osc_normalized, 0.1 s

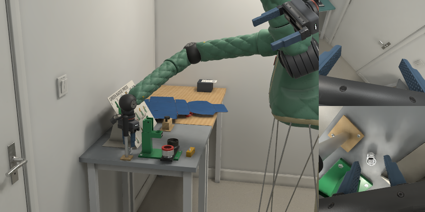R 840 -28 54, 0 0 -100, 86 -52 0, 45. L 218 763 703, 88 24 -40, 41 -82 41, 110. Base. Camera 235 1937 842, 21 -94 -28, -98 -22 -1

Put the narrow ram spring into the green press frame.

[-0.003, -0.001, -0.001, -0.001, 0.000, -0.041, 0.19, 0.000, 0.000, 0.000, 0.000, 0.000, 0.000, -1.00, 0.000, 0.000, 0.000]
